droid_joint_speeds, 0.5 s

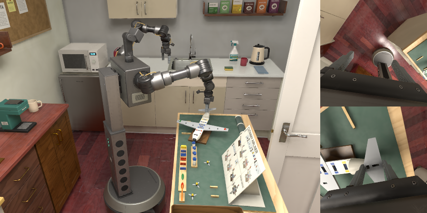R joints 105 18 -133 85 -52 18 -159, 588 -222 128, 0 1 -100, 70 72 0, 49. L joints 138 36 -133 96 -75 36 141, 524 355 384, 0 0 -100, 0 -100 0, 110. Torso joints 816. Base. Camera -507 -1650 1080, 38 80 -46, 90 -44 -2

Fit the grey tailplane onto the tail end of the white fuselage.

[-0.07, 0.09, 0.03, -0.31, 0.04, 0.49, -0.15, 0.62, 0.00, 0.00, 0.00, 0.00, 0.00, 0.00, 0.00, 0.00, 0.000, 0.000, 0.000, 0.000]
